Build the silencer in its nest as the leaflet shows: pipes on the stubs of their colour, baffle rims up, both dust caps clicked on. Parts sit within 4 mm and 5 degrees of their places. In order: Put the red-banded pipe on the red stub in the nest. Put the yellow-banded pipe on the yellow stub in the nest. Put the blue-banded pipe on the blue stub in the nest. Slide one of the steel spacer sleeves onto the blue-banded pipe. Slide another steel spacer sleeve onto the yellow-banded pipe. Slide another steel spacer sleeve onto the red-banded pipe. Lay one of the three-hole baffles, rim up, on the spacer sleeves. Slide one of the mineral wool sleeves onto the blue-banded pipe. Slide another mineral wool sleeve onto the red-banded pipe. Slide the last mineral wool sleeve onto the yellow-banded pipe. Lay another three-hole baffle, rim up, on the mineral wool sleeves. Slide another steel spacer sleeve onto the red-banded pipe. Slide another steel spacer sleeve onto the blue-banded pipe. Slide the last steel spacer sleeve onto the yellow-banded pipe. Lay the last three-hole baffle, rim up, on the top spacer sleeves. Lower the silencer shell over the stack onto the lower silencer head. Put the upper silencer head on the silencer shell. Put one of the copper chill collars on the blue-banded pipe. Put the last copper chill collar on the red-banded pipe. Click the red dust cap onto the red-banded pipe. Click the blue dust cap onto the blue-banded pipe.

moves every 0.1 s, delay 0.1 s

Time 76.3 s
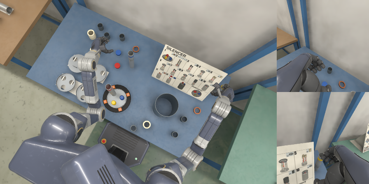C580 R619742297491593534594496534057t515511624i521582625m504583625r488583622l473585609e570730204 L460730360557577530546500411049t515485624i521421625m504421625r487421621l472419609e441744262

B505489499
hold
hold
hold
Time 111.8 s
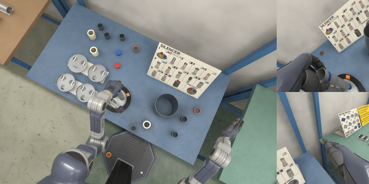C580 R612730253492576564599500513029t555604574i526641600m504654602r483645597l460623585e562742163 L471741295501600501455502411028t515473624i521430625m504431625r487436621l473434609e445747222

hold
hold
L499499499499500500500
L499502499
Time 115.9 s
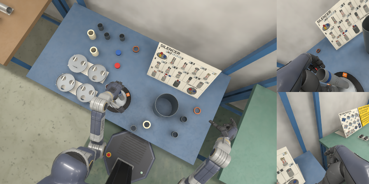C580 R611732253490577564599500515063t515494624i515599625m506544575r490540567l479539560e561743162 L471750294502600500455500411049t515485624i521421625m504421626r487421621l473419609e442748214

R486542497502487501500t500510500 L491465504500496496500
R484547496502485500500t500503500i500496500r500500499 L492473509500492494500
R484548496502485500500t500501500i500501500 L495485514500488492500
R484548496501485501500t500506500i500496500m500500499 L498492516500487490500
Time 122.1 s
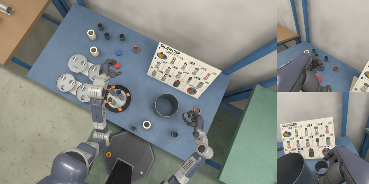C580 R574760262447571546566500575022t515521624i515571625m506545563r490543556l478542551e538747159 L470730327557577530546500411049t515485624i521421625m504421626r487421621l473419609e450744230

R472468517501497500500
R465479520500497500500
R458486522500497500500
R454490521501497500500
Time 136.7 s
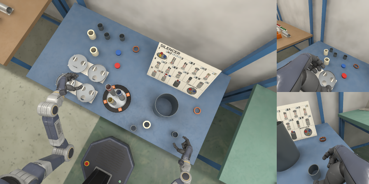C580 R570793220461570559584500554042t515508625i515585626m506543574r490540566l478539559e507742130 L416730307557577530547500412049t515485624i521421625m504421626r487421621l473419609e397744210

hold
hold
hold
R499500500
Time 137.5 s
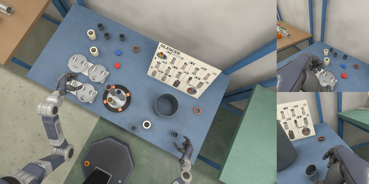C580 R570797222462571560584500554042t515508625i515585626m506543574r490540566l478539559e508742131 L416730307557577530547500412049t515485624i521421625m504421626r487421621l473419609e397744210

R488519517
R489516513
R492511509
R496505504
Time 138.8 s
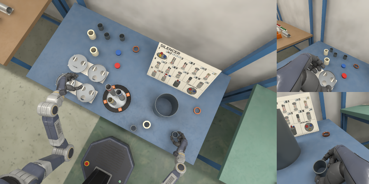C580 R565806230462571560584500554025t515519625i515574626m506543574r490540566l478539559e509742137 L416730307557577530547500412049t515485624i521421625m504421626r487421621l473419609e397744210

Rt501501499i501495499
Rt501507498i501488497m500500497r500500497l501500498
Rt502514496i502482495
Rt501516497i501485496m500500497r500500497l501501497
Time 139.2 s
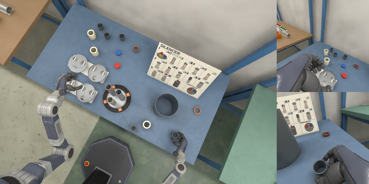C580 R565806230462571560584500554023t515519624i515570625m506543573r490540565l479539558e509742137 L416730307557577530547500412049t515485624i521421625m504421626r487421621l473419609e397744210

Rt502518496i502483496m500500497r500500497
Rm500500497r500500497l501500498
Rm500500497r500500497l500500498
Rm500500497r500500497l500500498
hold
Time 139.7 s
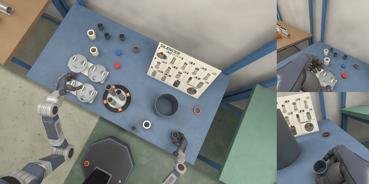C580 R565806230462571560584500554022t515520624i515570625m506543567r490540560l479540554e509742137 L416730307557577530547500412049t515485624i521421625m504421626r487421621l473419609e397744210

Rm500500497r500501497l500501498
hold
hold
R498498500t501517497m500501498r499501499l500501498
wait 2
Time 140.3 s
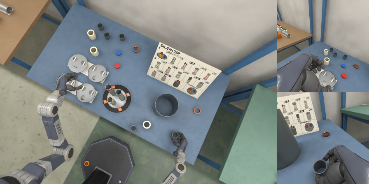C580 R565805230462571560584500554022t515520624i515570625m506543564r490541557l478541552e509742137 L416730307557577530547500412049t515485624i521421625m504421626r487421621l473419609e397744210

Rm500501499r500501499
hold
R499492499
R498479500e499499491
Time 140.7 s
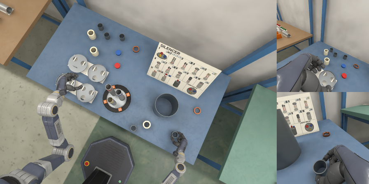C580 R565805230462571560584500554023t514520624i515570625m506545562r490543556l478542551e509742136 L416730307557577530547500412049t515485624i521421625m504421626r487421621l473419609e397744210

R491468504
R479462509
R469460513500501500500
R467459516501502500500
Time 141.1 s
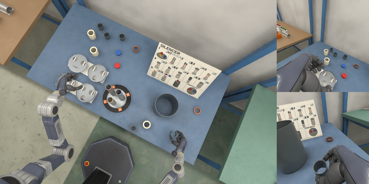C580 R559791233462571560585500553023t514520624i515570625m506545562r490543556l478542551e504743132 L416730307557577530547500412049t515485624i521421625m504421626r487421621l473419609e397744210

R467460517
R467460516500501500500
R467460516500502500500
R468461516
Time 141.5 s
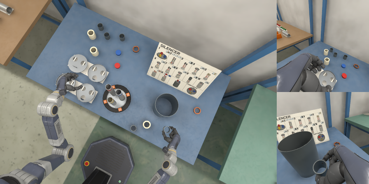C580 R545773240464571561586499551023t514520624i515570625m506545562r490543556l478542551e492746135 L416730307557577530547500412049t515485624i521421625m504421626r487421621l473419609e397744210

R467463519500501501500
R466468523500501501500e515498502
R463475525501502500500e518498504
R459483525e514499508
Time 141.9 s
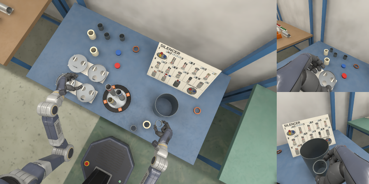C580 R530758250466571562587500549023t514520624i515570625m506545562r490543556l478542551e492747137 L416730307557577530547500412049t515485624i521421625m504421626r487421621l473419609e397744210

R454488524500502500500
R451489521500502500500
R450490518501502501500
R451490516501502501500
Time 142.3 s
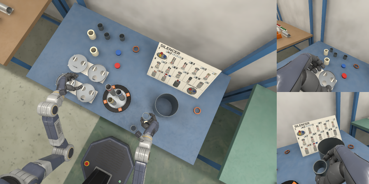C580 R509753260468571563589500546023t514520624i515570625m506545562r490543556l478542551e496746141 L416730307557577530547500412049t515485624i521421625m504421626r487421621l473419609e397745210

R451490517500502500500e521493529
R452490519500502500500t503518496e523489538
R453490521500502500500e516487545
R452489522500502501500e508485550
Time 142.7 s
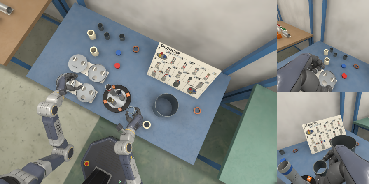C580 R488749269470571564590500543023t515520624i515570625m506545562r490543556l478542551e504744154 L416730307557577530547500412049t515485624i521421625m504421626r487421621l473419609e397744210

R451490523501502501500e500483551
R452491523501502500500e491481550
R454496521e484482544
R458503518500501500500e481485535
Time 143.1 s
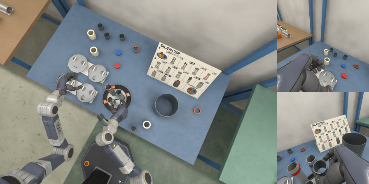C580 R467745280472570565592499540023t515520624i515570625m506545562r490543556l478542551e504736176 L416730307557577530547500412049t515485624i521421625m504421626r487421621l473419609e397744210

R470511512e483490522
R486516505e491498507
R497514500500500501500
R501507498
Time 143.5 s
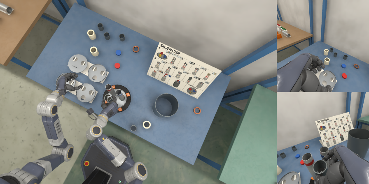C580 R456751285473571565592500539023t515520624i515570625m506545562r490543556l478542551e498732186 L416730307557577530547500412049t515485624i521421625m504421626r487421621l473419609e397744210

hold
hold
hold
hold
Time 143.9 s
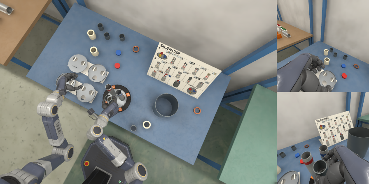C580 R456752285472571565592500539023t515520624i515570625m506545562r490543556l478542551e497733185 L416730307557577530547500412049t515485624i521421625m504421626r487421621l473419609e397745210

hold
R501499498
hold
R501499498t501517496
hold
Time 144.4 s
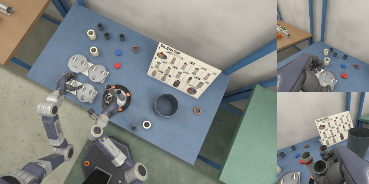C580 R457752285472571565592500539023t515520624i515570625m506545562r490543556l478542551e497733185 L416730307557577530547500412049t515485624i521421625m504421626r487421621l473419609e397745210

hold
R501503498500500499500
R501507497
R501508497
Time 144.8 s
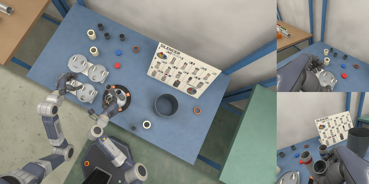C580 R457753285473571565592500539023t515520624i515570625m506545562r490543556l478542551e497733185 L416730307557577530547500412049t515485624i521421625m504421626r487421621l473419609e397745210

R501509498
R500517499
R500525499
R501530499
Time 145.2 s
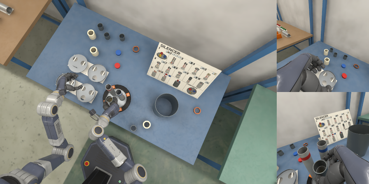C580 R457760285473571565592499539023t515520624i515570625m506545562r490543556l478542551e497734183 L416730307557577530547500412049t515485624i521421625m504421626r487421621l473419609e397745210

R500532498e498502497
R500533498e497501499
R501533499e495501500
R501533499e494501501
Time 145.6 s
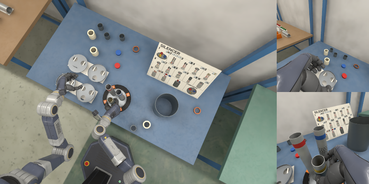C580 R457775285473571565592499539023t515520624i515570625m506545562r490543556l478542551e496736181 L416730307557577530547500412049t515485624i521421625m504421626r487421621l473419609e397744210

R500533498e493501502
R500533498
R501532498
R501530499
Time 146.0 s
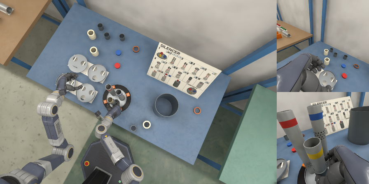C580 R457790285473571565592499539023t515520624i515570625m506545562r490543556l478542551e493736181 L416730307557577530547500412049t515485624i521421625m504421626r487421621l473419609e397744210

R500527499
R500520499
R500512499
R501505498
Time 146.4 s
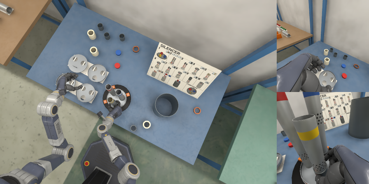C580 R457801285473571565592499539023t515520624i515570625m506545562r490543556l478542551e488735184 L416730307557577530547500412049t515485624i521421625m504421626r487421621l473419609e397744210

hold
hold
hold
R500499499t501509498i501491498
Rt499500500i500499500
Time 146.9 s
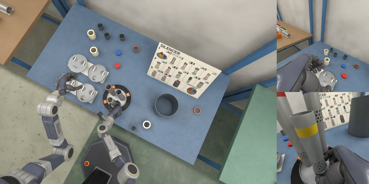C580 R457802285473571565592499539023t515520624i515570625m506545562r490543556l478542551e487735184 L416730307557577530547500412049t515485624i521421625m504421626r487421621l473419609e397744210

Rt500499500i500502500
Rt500498500i500503500
Rt500497500i500503500
Rt500492500i500508500m500499503r500499502l500499501
Rt500494500i500508500m500499506r500497503l501498505
Rt501496500r500498506l500499504
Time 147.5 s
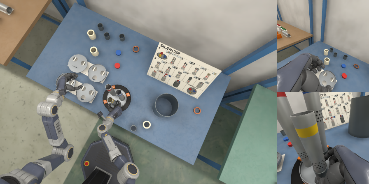C580 R457802285473571565592499539030t514515624i515576626m506545563r490542556l478541551e487735184 L416730307557577530547500412049t515485624i521421625m504421626r487421621l473419609e397744210

Rm500500506r500499504l501498504
Rm500500506r500500503l500499504
Rr500500502l501499504
Rm500500503r500500502
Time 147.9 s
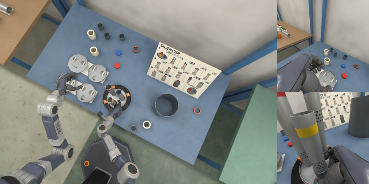C580 R457802285473571565592499539036t515511624i515581626m506544571r490540562l479539556e487735184 L416730307557577530547500412049t515485624i521421625m504421626r487421621l473419609e397744210

Rr500500502
Rr500500502
Rr500500502
Li500499500m500501499
Lt500506501i499492501m500511495r501506498l500501500
Lt500516502i497482501m501526480r501522488l502517497
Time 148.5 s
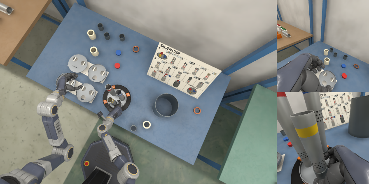C580 R457802285473571565592499539037t515511624i515582626m506544574r490540566l479539559e487735184 L416730307557577530547500412049t515486624i521420625m504422625r487421621l473419609e397744210

Lt500522500i495478499m502531462r502538465l505536484
Lt500520498i495483497m502521458r502531456l506539462
Lm501509472r502514461l505523457
Li499497499r501502479l501506470
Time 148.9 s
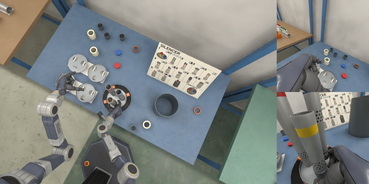C580 R457802285473571565592499539037t515511624i515582626m506544574r490540566l479539559e487735184 L416730307557577530547500412068t515509624i515396624m506455582r489460580l479460582e397744210

Lm500501496r500499492l500500489
Lr500499497
Lt500496501i500502500l500499497
R504495491 L505501495500503500500t500484502i500510502
R509489480 L512504491500507500500t500483501i500512501
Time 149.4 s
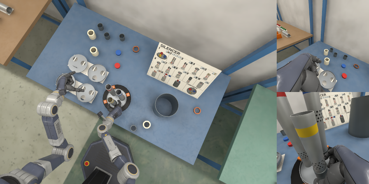C580 R457802285473571565592499539037t515511624i515582626m506544574r490540566l479539559e487735184 L416730307557577530547500412070t515511623i515396624m506457575r490460566l479462562e397744210

R511479472e523514468 L520507486500512499500t500486501i500515501
R512469470 L525510482500515499500t500499500i500503500
R517463473500501499500 L527511481500517499500t500489500i500512500m500500498r500500498l500500499
R523460479 L527511481500517499500t500497500i500504500m501500500r500501500l501500500
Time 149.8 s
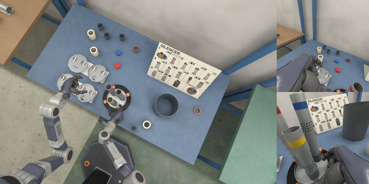C580 R461793274473571565592500539037t515511624i515582626m506544574r490540566l479539559e496741170 L424734301561576520532499405046t515495625i515411626m506457575r490459566l478461559e396746206

R531464482500502500500 L527512480500517498500t500490500i500508500m500500499r500500499l501500500
R539470483500503500500e496508462 L528513480499517498500t500503500i500498500m500500501r500500501
R543473484499504500500 L528512479499517499500
R545474486499504500500 L528512478500518499500
